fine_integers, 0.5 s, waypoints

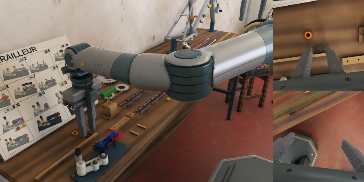R 326 -500 1009, 0 0 -100, -56 -83 0, 128. L 568 634 807, 0 0 -100, -1 -100 0, 33. Base. Camera 36 1135 1323, 49 -74 -46, -83 -55 0
32639,-50013,100910,-29995,9280,-31,12800,56759,63412,80679,-31415,169,24,3328,0,0,0

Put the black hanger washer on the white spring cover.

32630,-50022,100910,-30001,9281,-30,12800,56732,63418,78907,-31419,170,19,3328,-10,-15,4
